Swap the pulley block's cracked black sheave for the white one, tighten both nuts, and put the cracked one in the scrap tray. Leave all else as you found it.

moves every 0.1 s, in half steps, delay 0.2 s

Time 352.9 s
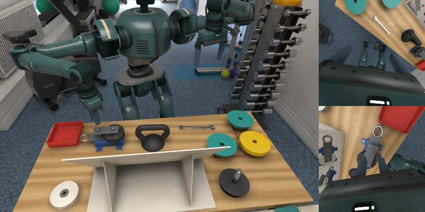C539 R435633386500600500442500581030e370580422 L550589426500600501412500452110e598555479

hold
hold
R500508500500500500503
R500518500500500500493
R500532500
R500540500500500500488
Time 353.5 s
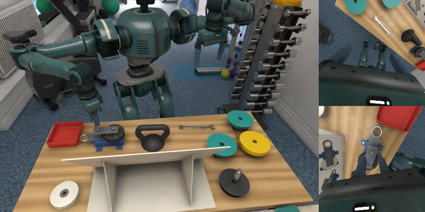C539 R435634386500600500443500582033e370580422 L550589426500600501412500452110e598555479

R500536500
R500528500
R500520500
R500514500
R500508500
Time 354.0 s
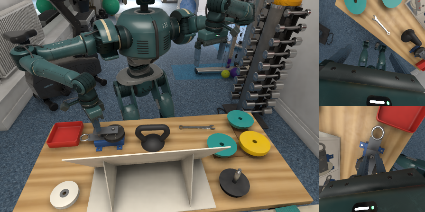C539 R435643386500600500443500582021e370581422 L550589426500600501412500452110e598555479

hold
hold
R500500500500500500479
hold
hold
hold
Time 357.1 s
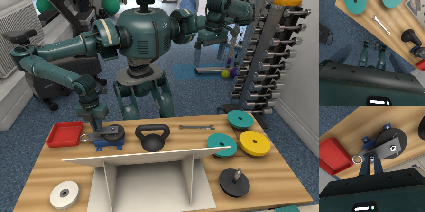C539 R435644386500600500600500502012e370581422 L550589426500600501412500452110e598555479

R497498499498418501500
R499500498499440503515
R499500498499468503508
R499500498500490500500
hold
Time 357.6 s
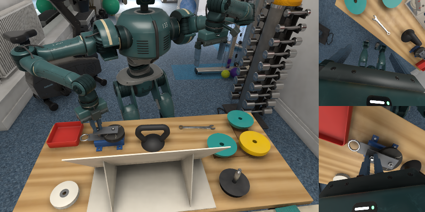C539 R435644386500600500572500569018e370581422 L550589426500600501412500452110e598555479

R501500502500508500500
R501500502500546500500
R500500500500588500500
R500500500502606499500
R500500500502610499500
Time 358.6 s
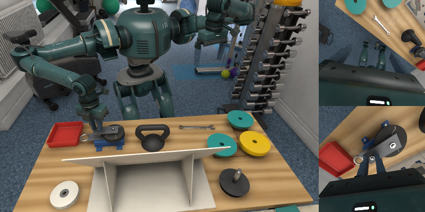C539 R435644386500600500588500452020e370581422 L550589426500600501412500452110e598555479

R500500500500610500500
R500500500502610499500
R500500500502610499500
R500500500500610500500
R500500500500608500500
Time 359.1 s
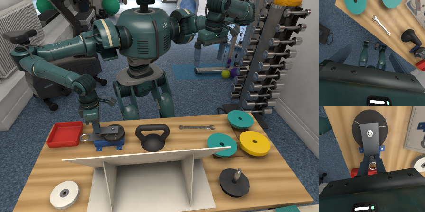C539 R435644386500600500503500400020e370582422 L550589426500600501412500452110e598555479

R500498500501608497500
R500500500501610497500
R500500500500612500500
R500500500500610500500
R500500500502608499500
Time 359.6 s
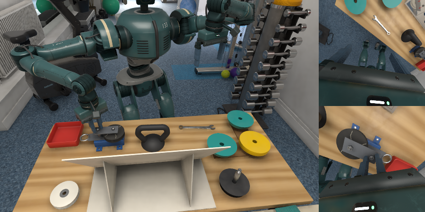C539 R435644386500600500415500447020e370581422 L550589426500600501412500452110e598555479

R500500500502610499500
R500500500502610499500
R500500500500610500500
R500500500500610500500
R500500500502606499500
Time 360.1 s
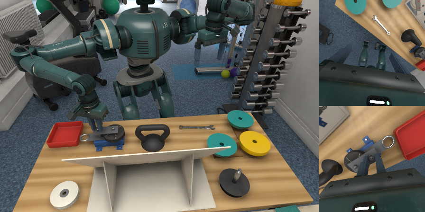C539 R435644386500600500412500547020e370582422 L550589426500600501412500452110e598555479

R500500500502588499500
R500500500500566500500
R500500500500536500500
R500500500500512500500
hold
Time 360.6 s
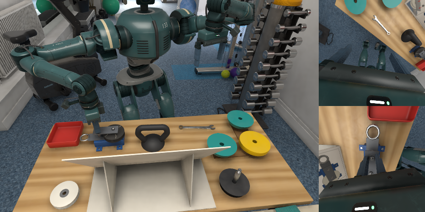C539 R435644386500600500473500596020e370582422 L550589426500600501412500452110e598555479

hold
hold
R500502500500500500480
hold
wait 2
R501500502500492500500
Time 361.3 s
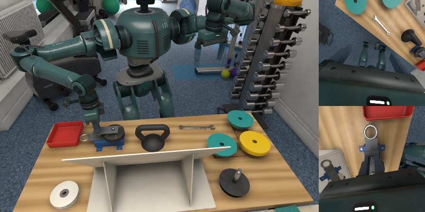C539 R435644385500600500475500597013e370582422 L550589426500600501412500452110e598555479

R501500502500452500500
R501500502500412500500
R501500502500394500500
R499500503500390500500
R499500503499388503500
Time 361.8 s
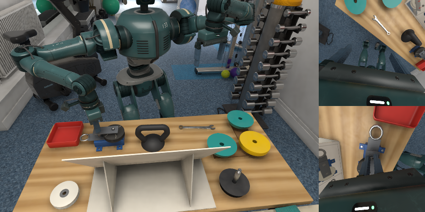C539 R435644385500600500436500577012e370582422 L550589426500600501412500452110e598555479

R499500503499388503500
R499500503500390500500
R498500504500390500500
R498500504499388503500
R498500504499390503500
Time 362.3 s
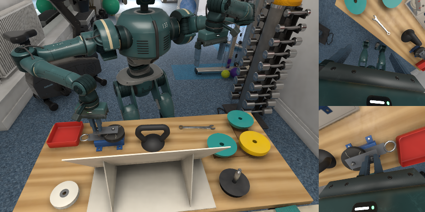C539 R435644385500600500401500483012e370582422 L550589426500600501412500452110e598555479

R497500502501390502500
R497500502501390502500
R497500502499390503500
R497500502499388503500
R496500500499388503500
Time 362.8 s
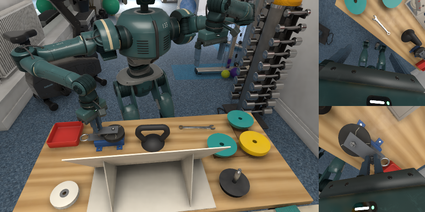C539 R436644385501600500465500406012e370582422 L550589426500600501412500452110e598555479

R496500500499390503500
R496500500499390503500
R496500500498390501500
R496500500498390501500
R495500498498388501500
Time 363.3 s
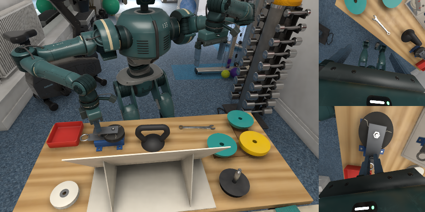C539 R436644386500600500563500423012e370582422 L550589426500600501412500452110e598555479

R496500498499390503500
R496500498498390504500
R496500498497388502500
R497500499498394501500
R499500498498412501500
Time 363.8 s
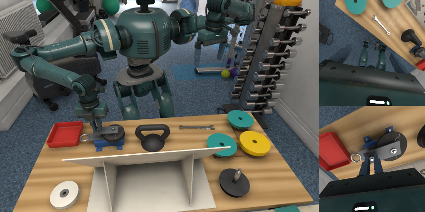C539 R435644386500600500599500517012e370582422 L550589426500600501412500452110e598555479

R499500498498434501514
R499500498498462501508
hold
hold
R500500500500508500500
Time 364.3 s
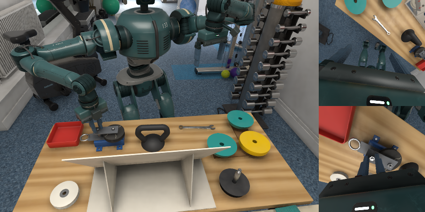C539 R435644386500600500571500571020e370582422 L550589426500600501412500452110e598555479

R500500500502548499500
R500500500502588499500
R500500500502606499500
R500500500500608500500
R500500500500610500500
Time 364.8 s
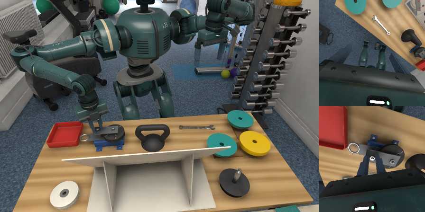C539 R435644386500600500594500533020e370582422 L550589426500600501412500452110e598555479

R501500502502610499500
R500500500502608499500
R500500500500610500500
R500500500499610498500
R500500500501610497500
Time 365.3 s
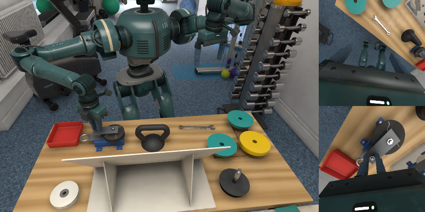C539 R435644386500600500576500435020e370582422 L550589426500600501412500452110e598555479

R500500500502610499500
R500500500500610500500
R500500500500610500500
R500500500502610499500
R500500500502610499500
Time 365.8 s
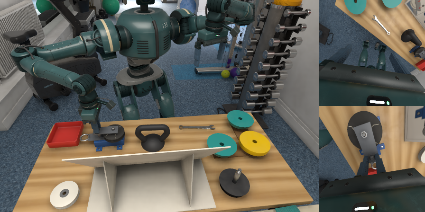C539 R435644386500600500483500402020e370582422 L550589426500600501412500452110e598555479

R500500500500608500500
R500500500500610500500
R500500500499610498500
R500500500501608497500
R500500500502610499500
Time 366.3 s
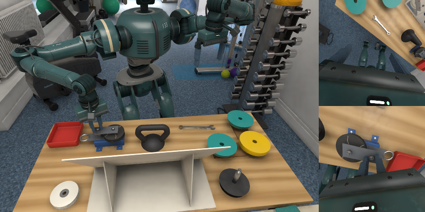C539 R435644386500600500406500466020e370582422 L550589426500600501412500452110e598555479

R500500500502610499500
R500500500500612500500
R500500500500612500500
R500500500502606499500
R500500500502590499500
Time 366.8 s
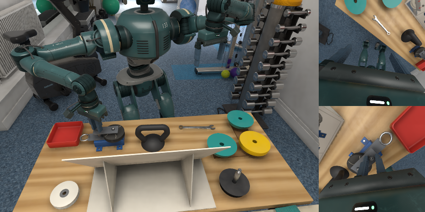C539 R435644386500600500423500564020e370582422 L550589426500600501412500452110e598555479

R500500500500568500500
R500500500500536500500
hold
hold
R500500500500500500480
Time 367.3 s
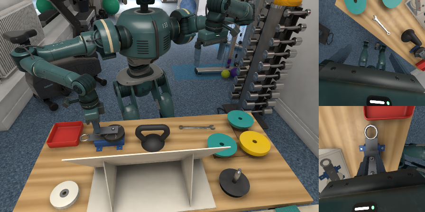C539 R435644386500600500475500597020e370582422 L550589426500600501412500452110e598555479

hold
hold
hold
R501500502500492500500
R501500502500452500500
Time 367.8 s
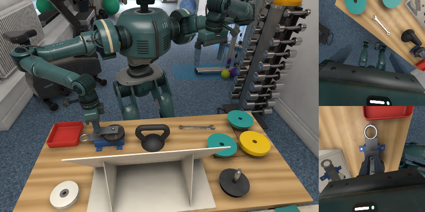C539 R435644385500600500475500597012e370582422 L550589426500600501412500452110e598555479

R501500502500412500500
R501500502501394502500
R499500503499390503500
R499500503498388501500
R499500503500388500500
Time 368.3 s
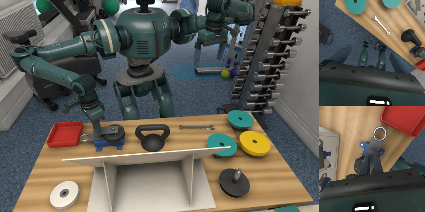C539 R435644385500600500422500562012e370582422 L550589426500600501412500452110e598555479

R499500503501390502500
R499500503501390502500
R498500504498388501500
R497500502498388501500
R497500502499390503500
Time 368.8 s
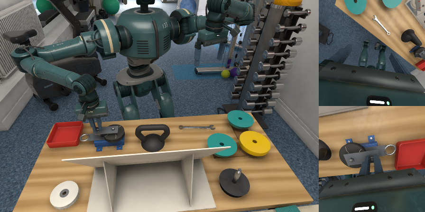C539 R435644385500600500407500463012e370582422 L550589426500600501412500452110e598555479

R497500502500390504500
R497500502499388503500
R497500502499390503500
R496500500499390503500
R496500500499390503500
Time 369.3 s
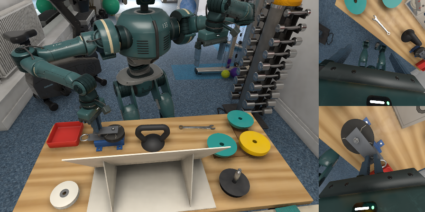C539 R436644385501600499485499401012e370582422 L550589426500600501412500452110e598555479

R496500500499390503500
R496500500499388503500
R496500500499388503500
R497500499498390501500
R496500498498390501500
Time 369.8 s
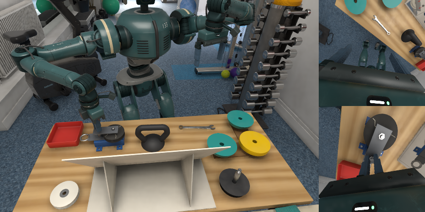C539 R435644386501600500578500438012e370582422 L550589426500600501412500452110e598555479

R496500498498392501500
R497500499498390501500
R497500499497394502500
R499500498498412501500
R499500498499434503515
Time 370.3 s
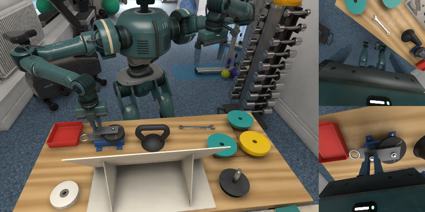C539 R435644386501600500593499536012e370582423 L550589426500600501412500452110e598555479

R499500498499464503508
R499500498500488500500
hold
hold
hold
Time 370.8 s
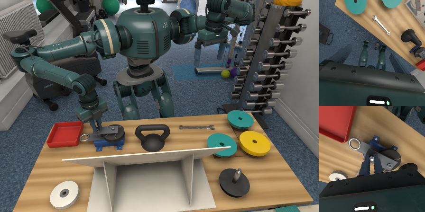C539 R435644386500600501571499571012e370582422 L550589426500600501412500452110e598555479

hold
hold
R501500502500508500500
R501500502500546500500
R500500500500588500500
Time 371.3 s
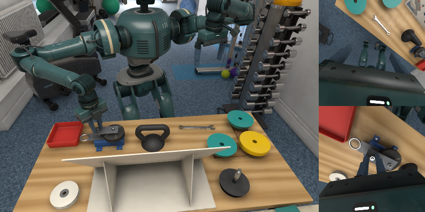C539 R435644386500600500571500570020e370582422 L550589426500600501412500452110e598555479

R500500500500606500500
R500500500502608499500
R500500500502610499500
R500500500500610500500
R500500500499610498500
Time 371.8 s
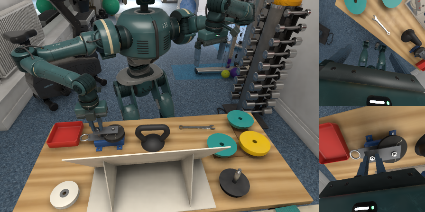C539 R435644386500600500600500492020e370582422 L550589426500600501412500452110e598555479

R500500500501610497500
R500500500502610499500
R500500500502610499500
R500500500500608500500
R500500500500610500500
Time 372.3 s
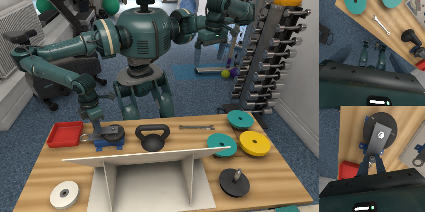C539 R435644386500600500543500410020e370582422 L550589426500600501412500452110e598555479

R500500500502610499500
R500500500501608497500
R500500500500608500500
R500500500500610500500
R502500499502610499500
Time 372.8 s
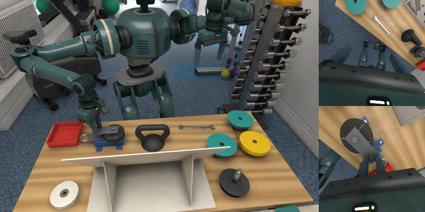C539 R435644386500600500444500417020e370582422 L550589426500600501412500452110e598555479

R500500500502610499500
R500500500500610500500
R500500500500608500500
R500500500502608499500
R500500500502608499500
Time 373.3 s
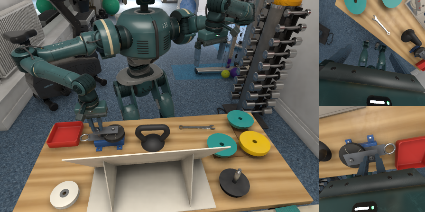C539 R435644386500600500400500507020e370583422 L550589426500600501412500452110e598555479

R500500500500610500500
R500500500500608500500
R500500500500588500500
R500500500502566499500
R501502502502536499500
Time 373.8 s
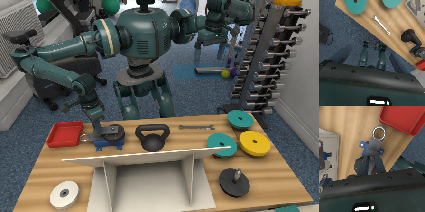C539 R435644386500600500453500588020e370583422 L550589426500600501412500452110e598555479

R500500500500512500500
R500500500
hold
hold
hold
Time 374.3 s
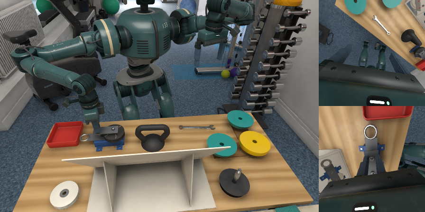C539 R435644386500600500474500597020e370583422 L550589426500600501412500452110e598555479

R500502500500500500480
hold
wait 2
R498500501500492500500
R498500501500454500500
R498500501500412500500
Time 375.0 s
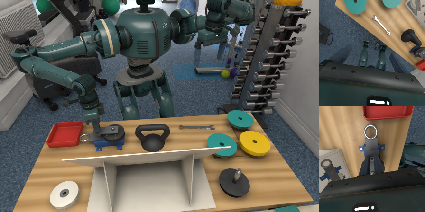C539 R435644385500600500474500597012e370583422 L550589426500600501412500452110e598555479

R498500501498394501500
R499500503498390501500
R499500503499388503500
R499500503499388503500
R498500504501388502500
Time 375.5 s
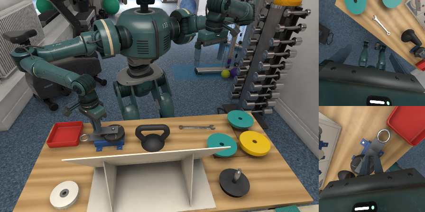C539 R435644385500600500410501544012e370583422 L550589426500600501412500452110e598555479

R498500504501390502500
R497500502499390503500
R497500502499388503500
R497500502499388503500
R497500502501390502500
